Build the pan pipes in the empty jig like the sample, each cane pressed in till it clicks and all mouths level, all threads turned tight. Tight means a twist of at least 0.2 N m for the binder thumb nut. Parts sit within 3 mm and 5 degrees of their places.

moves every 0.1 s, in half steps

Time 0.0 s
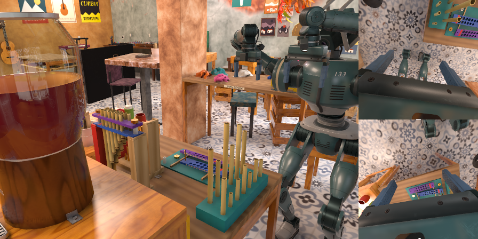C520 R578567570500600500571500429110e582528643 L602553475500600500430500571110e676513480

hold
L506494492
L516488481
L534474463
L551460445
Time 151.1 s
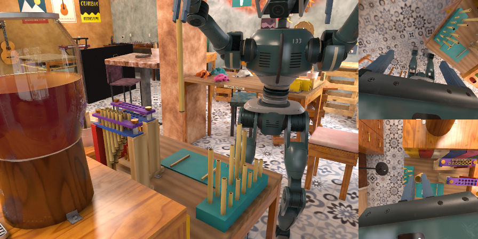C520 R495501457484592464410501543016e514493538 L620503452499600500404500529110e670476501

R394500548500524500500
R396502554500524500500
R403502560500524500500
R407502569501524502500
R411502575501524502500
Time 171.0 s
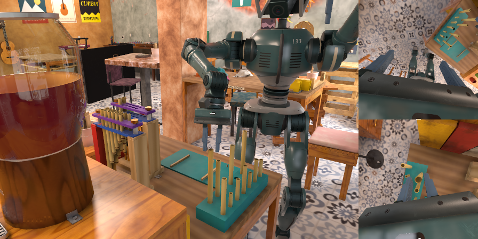C520 R521596434493593464403502525028e510528526 L620503452499600500404500529110e670477501

hold
hold
R500500500500500500496
hold
hold
R500500500500500500496
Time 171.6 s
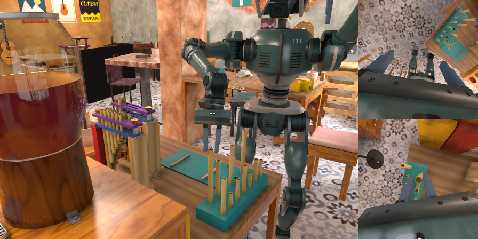C520 R521596434493593464403502525020e510528526 L620503452499600500404500529110e670476501

hold
R500500500500500500496
hold
R500500500500500500496
hold
R500500500500500500496
R500490500
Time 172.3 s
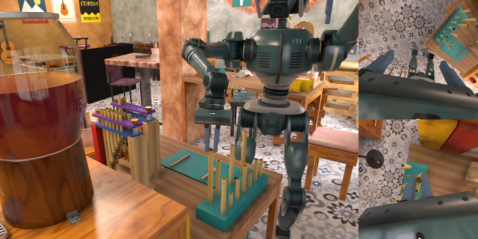C520 R521596434493593464403502525015e510528526 L620503452499600500404500529110e670476501

R500476500
R500450500
R500422500
R498398501
R493392505501502502500
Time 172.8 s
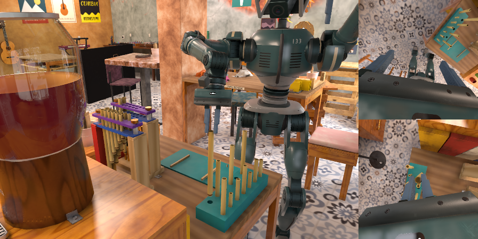C520 R520578434493593464403502525015e509521527 L620503452499600500404500529110e670476501

R487392509500504500500
R479392515500506500500
R467396523500508500500
R459404529500510500500
R448412537500512500500e486458535
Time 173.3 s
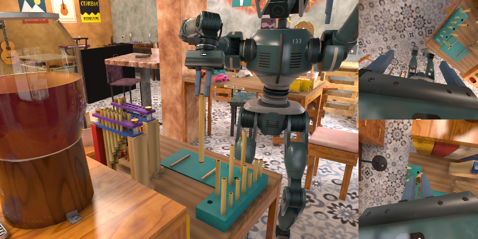C520 R512550440490593464405502531015e508509533 L620503452499600500404500529110e670477501

R441422545500514500500
R432430553500516500500
R428442561502518499500
R424450566503520500500
R424460569501520502500
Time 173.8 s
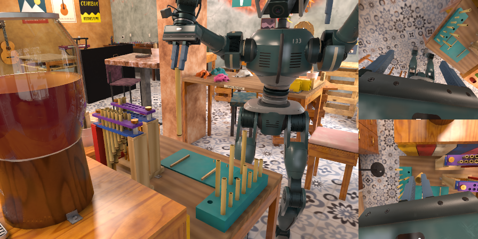C520 R496535453485593466410502544015e501502545 L620503452499600500404500529110e670476501

R423464572500520500500
R423466575500522500500
R424466576500522500500
R425466578501522502500
R428468578500520500500e481494553
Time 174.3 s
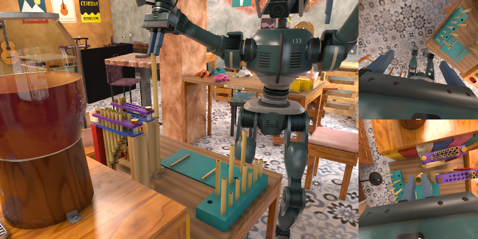C520 R474525475478593470422501562015e494501560 L620503452499600500404500529110e670476501

R429468580500522500500
R432466583500522500500
R434466584503522500500
R436466585503522500500
R437466587500522500500
